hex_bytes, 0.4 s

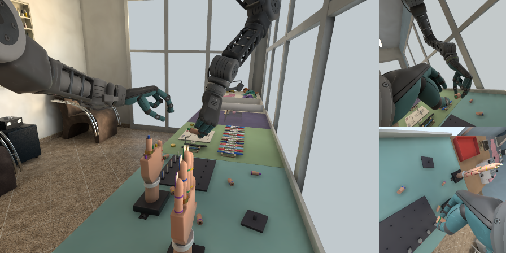R 42 228 720, -39 81 43, -5 45 -89, 4, tips 15 33 124, 16 60 125, 7 45 64, -10 42 56. L -74 160 693, 65 74 18, -59 64 -50, 22, tips 15 -28 125, 24 -66 125, 6 -66 125, -10 -40 66. Camera 425, 1 28 96, 100 -2 0

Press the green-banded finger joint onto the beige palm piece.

4B58D67759366B1A27FFF800800800800800800800800800800800800800800800800800800C30800800800800800800800800800800800800
